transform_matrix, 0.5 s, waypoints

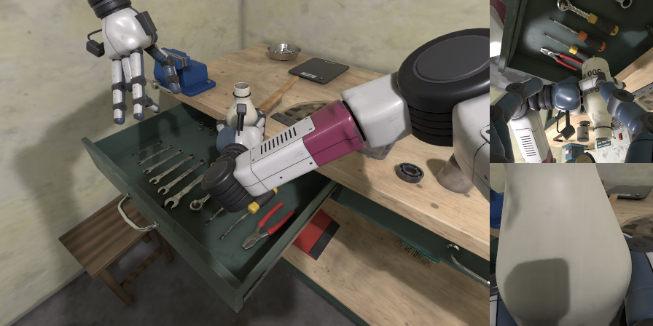R 721 -33 969, 98 -17 -5, -17 -99 -1, 12, tips 0 -20 142, 23 10 144, 0 10 144, -23 10 144. L 662 129 1066, -13 -34 -93, 94 -35 0, 59, tips 0 39 145, 23 -101 130, 0 -37 147, -23 -100 132. Camera 216 -5 1283, 74 -4 -67, -6 -100 0
right matrix: 0.052 -0.170 0.984 0.721 -0.014 -0.985 -0.170 -0.033 0.999 -0.005 -0.053 0.969; gripper: 0.012; thumb: 0.000 -0.020 0.142; index: 0.023 0.010 0.144; middle: 0.000 0.010 0.144; ring: -0.023 0.010 0.144
left matrix: 0.324 0.938 -0.125 0.662 0.874 -0.348 -0.341 0.129 -0.363 0.001 -0.932 1.066; gripper: 0.059; thumb: 0.000 0.039 0.145; index: 0.023 -0.101 0.130; middle: 0.000 -0.037 0.147; ring: -0.023 -0.100 0.132

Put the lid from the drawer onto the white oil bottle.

right matrix: 0.055 -0.171 0.984 0.721 -0.015 -0.985 -0.170 -0.033 0.998 -0.005 -0.057 0.970; gripper: 0.000; thumb: 0.000 -0.002 0.135; index: 0.023 0.005 0.143; middle: 0.000 0.005 0.142; ring: -0.023 0.003 0.142
left matrix: 0.793 0.526 -0.307 0.660 0.490 -0.850 -0.192 0.150 -0.362 0.001 -0.932 1.024; gripper: 0.058; index: 0.023 -0.102 0.130; ring: -0.023 -0.104 0.128
